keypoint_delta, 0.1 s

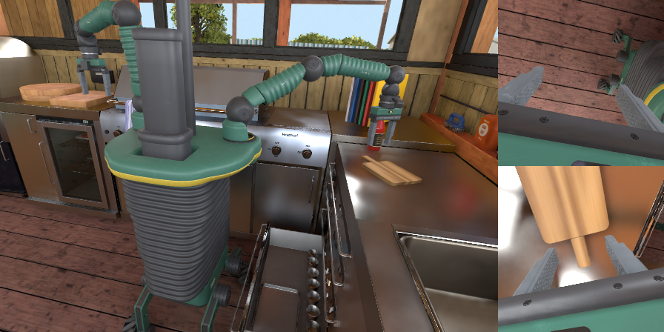R 549 352 1077, 0 100 0, -97 0 -24, 72. L -683 224 1270, 0 100 0, 97 0 -24, 110. Base. Camera 1154, 1 41 91, 100 -3 0

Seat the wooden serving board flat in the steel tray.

R500516506 L500500500500500500500501500 B500500500
